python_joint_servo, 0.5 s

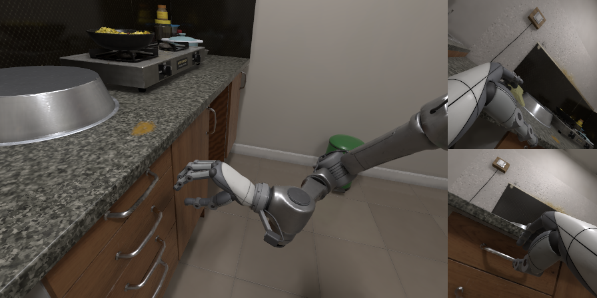R joints 26 30 -56 108 -61 -63 98, 640 -75 58, 88 11 -45, 46 -10 88, 27, tips 15 29 134, 25 72 135, 6 72 136, -11 73 131. L joints 10 36 20 126 83 -42 50, 596 321 247, 32 -95 -2, -89 -29 -35, 104, tips 9 10 133, 25 -112 135, 7 -113 135, -11 -113 131. Torso joints 507. Camera 481 289 399, 19 -85 -50, -97 -24 5
right.servo_j([0.456, 0.531, -0.985, 1.883, -1.058, -1.100, 1.719])
right.gripper.move(0.027)
right.move_thumb(0.015, 0.029, 0.134)
right.move_index(0.025, 0.072, 0.135)
right.move_middle(0.006, 0.072, 0.136)
right.move_ring(-0.011, 0.073, 0.131)
left.servo_j([0.167, 0.623, 0.349, 2.190, 1.451, -0.732, 0.865])
left.gripper.move(0.104)
left.move_thumb(0.009, 0.010, 0.133)
left.move_index(0.025, -0.112, 0.135)
left.move_middle(0.007, -0.113, 0.135)
left.move_ring(-0.011, -0.113, 0.131)
torso.move(0.507)

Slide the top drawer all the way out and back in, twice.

right.servo_j([0.498, 0.526, -1.031, 1.826, -1.076, -1.064, 1.646])
right.gripper.move(0.028)
right.move_thumb(0.015, 0.029, 0.135)
right.move_index(0.025, 0.073, 0.135)
left.servo_j([0.167, 0.623, 0.349, 2.191, 1.452, -0.732, 0.864])
